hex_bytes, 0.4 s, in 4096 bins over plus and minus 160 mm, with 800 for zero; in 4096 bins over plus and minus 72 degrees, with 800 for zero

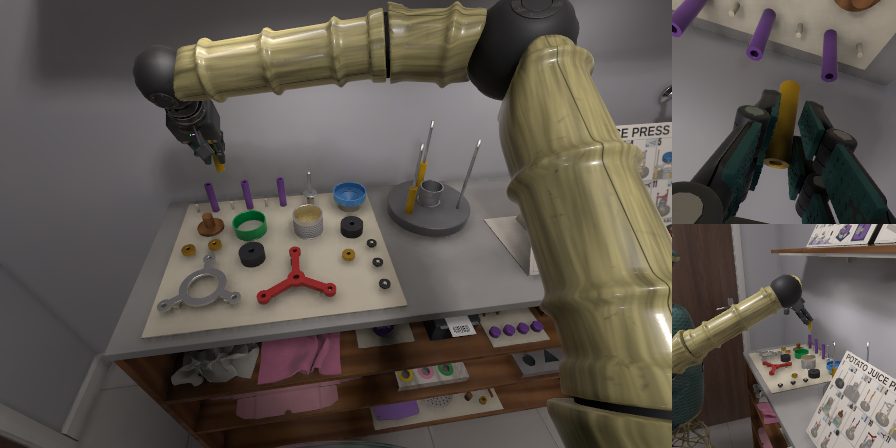R -274 328 623, -9 82 57, -99 -1 -14, 18. Base. Head -3 41. Camera 526, 0 66 75, 100 0 0

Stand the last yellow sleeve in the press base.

7F23756A980A807804ED2800800800800800
